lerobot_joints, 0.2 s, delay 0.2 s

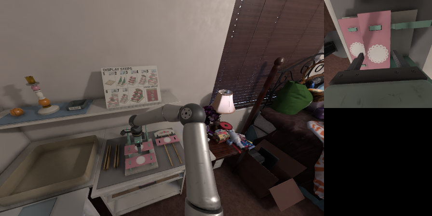R joints 23 47 55 97 -43 59 -43, 565 133 123, 1 0 -100, 100 -2 1, 84. Torso joints 468. Camera 19 125 744, 83 -24 -51, -28 -96 0
{"j1.pos": 22.9, "j2.pos": 46.6, "j3.pos": 54.6, "j4.pos": 97.0, "j5.pos": -43.4, "j6.pos": 59.5, "j7.pos": -42.6, "grip.pos": 76, "t1.pos": 467.6}

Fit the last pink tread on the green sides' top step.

{"j1.pos": 29.6, "j2.pos": 43.8, "j3.pos": 58.1, "j4.pos": 91.7, "j5.pos": -39.7, "j6.pos": 67.6, "j7.pos": -51.6, "grip.pos": 76, "t1.pos": 467.4}
